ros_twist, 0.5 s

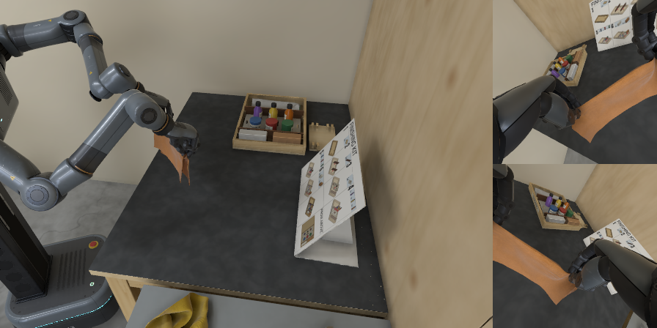R 647 -291 1055, -2 4 -100, 97 24 -1, 0, tips 17 43 122, 24 57 124, 6 55 124, -14 43 56. L 599 -111 1054, 1 -4 -100, -97 -23 0, 0, tips 18 -44 121, 25 -58 124, 6 -57 124, -14 -43 56. Base. Camera 571 -1112 1679, 25 73 -64, 95 -31 1

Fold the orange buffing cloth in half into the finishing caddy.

right_twist: {linear: {x: 0.013, y: -0.009, z: 0.034}, angular: {x: 0.01, y: -0.01, z: 0.33}}
right_gripper: {position: 0.000}
right_thumb: {thumb_x: 0.000, thumb_y: 0.000, thumb_z: 0.000}
right_index: {index_x: 0.000, index_y: 0.000, index_z: 0.000}
right_middle: {middle_x: 0.000, middle_y: 0.000, middle_z: 0.000}
right_ring: {ring_x: 0.000, ring_y: 0.000, ring_z: 0.000}
left_twist: {linear: {x: -0.044, y: -0.028, z: 0.035}, angular: {x: 0.01, y: 0.00, z: 0.34}}
left_gripper: {position: 0.000}
left_thumb: {thumb_x: 0.000, thumb_y: 0.000, thumb_z: 0.000}
left_index: {index_x: 0.000, index_y: 0.000, index_z: 0.000}
left_middle: {middle_x: 0.000, middle_y: 0.000, middle_z: 0.000}
left_ring: {ring_x: 0.000, ring_y: 0.000, ring_z: 0.000}
cmd_vel: {linear: {x: 0.000, y: 0.000}, angular: {z: 0.000}}
